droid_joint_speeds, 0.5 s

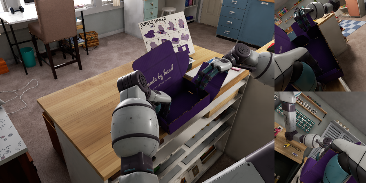R joints 18 41 -11 122 107 -61 -60, 476 -100 130, 8 65 -76, 9 75 65, 69, tips 22 13 153, 30 103 154, 6 103 154. L joints 40 37 -30 111 79 -85 -50, 544 114 39, 0 -6 -100, 6 100 -6, 6, tips 20 -39 153, 30 -64 153, 6 -67 153. Torso joints 532. Base. Camera 105 647 652, 61 -56 -57, -68 -74 0

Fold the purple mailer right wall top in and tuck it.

[-0.08, -0.07, 0.20, -0.17, 0.33, -0.14, -0.26, 0.43, 0.000, -0.014, 0.000, 0.000, -0.013, 0.000, 0.000, -0.013, 0.000, 0.00, 0.00, 0.00, 0.00, 0.00, 0.00, 0.00, 1.00, 0.002, -0.003, 0.001, 0.000, 0.000, 0.000, 0.000, -0.002, 0.000, 0.000, 0.000, 0.000, 0.000]
